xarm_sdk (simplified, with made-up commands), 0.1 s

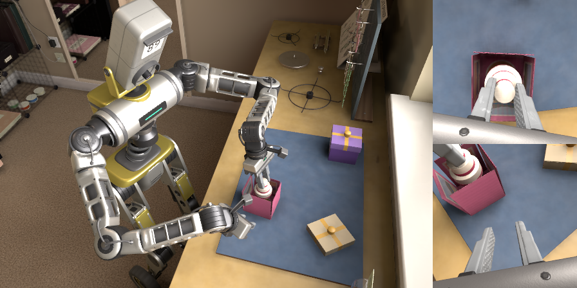R 501 -30 125, 7 64 -77, 99 -11 0, 30. L 462 123 140, 23 2 -97, 6 -100 0, 26. Base. Camera 854 -546 1073, -47 54 -70, 78 63 -5
right.set_servo_cartesian([501.3, -30.1, 124.5, -179.9, -40.1, 83.7])
right.set_gripper_position(233)
left.set_servo_cartesian([461.6, 123.2, 139.5, -179.9, -13.6, 3.6])
left.set_gripper_position(198)
base.move(0.0, 0.0, 0.0)

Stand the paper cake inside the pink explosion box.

right.set_servo_cartesian([501.6, -30.3, 124.2, -179.9, -40.1, 83.7])
left.set_servo_cartesian([461.7, 124.2, 100.2, -179.9, -13.5, 3.6])
left.set_gripper_position(179)
base.move(-0.1, 0.0, 0.0)
